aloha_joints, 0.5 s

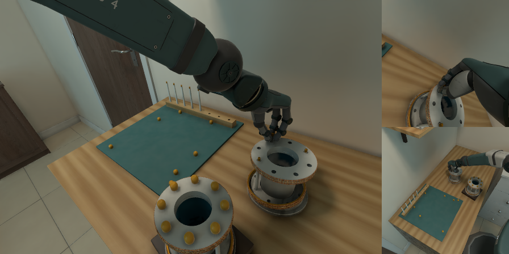R joints 15 43 85 8 -4, 737 -173 138, 11 -7 -99, 97 -21 12, 0, tips 15 38 124, 21 53 125, 4 51 126. Torso joints 619. Base. Camera 403 -362 425, 44 70 -57, 79 -61 -13
[0.268, 0.758, 1.485, 0.132, -0.071, 0.00, 0.015, 0.038, 0.124, 0.021, 0.053, 0.125, 0.004, 0.051, 0.126, 0.619, 0.000, 0.000, 0.000]

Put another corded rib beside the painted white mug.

[0.268, 0.734, 1.479, 0.162, -0.071, 0.00, 0.015, 0.038, 0.124, 0.021, 0.053, 0.125, 0.005, 0.051, 0.125, 0.619, 0.000, 0.000, 0.000]
